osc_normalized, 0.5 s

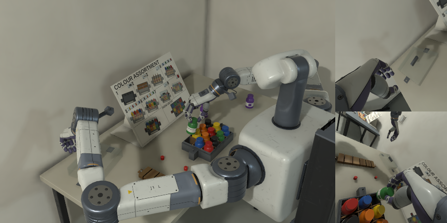R 506 -103 933, 13 18 -98, 49 85 22, 22, tips 15 28 124, 24 64 125, 6 66 125, -10 43 56, -22 42 51. L 616 370 971, 0 0 -100, -100 0 0, 30, tips 15 -24 124, 21 -69 126, 4 -69 125, -12 -70 122, -28 -72 109. Base. Camera -392 857 1833, 62 -56 -55, -68 -73 -2

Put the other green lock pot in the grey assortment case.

[-0.002, 0.003, -0.016, 0.000, 0.000, 0.000, 0.86, 0.000, 0.000, 0.000, 0.000, 0.000, 0.000, 0.000, 0.000, 0.000, 0.000, 0.000, 0.000, 0.000, 0.000, 0.000, 0.000, 0.000, 0.000, 0.000, 0.000, 0.000, 0.37, 0.000, 0.000, 0.000, 0.000, 0.000, 0.000, 0.000, 0.000, 0.000, 0.000, 0.000, 0.000, 0.000, 0.000, 0.000, 0.000, 0.000, 0.000]
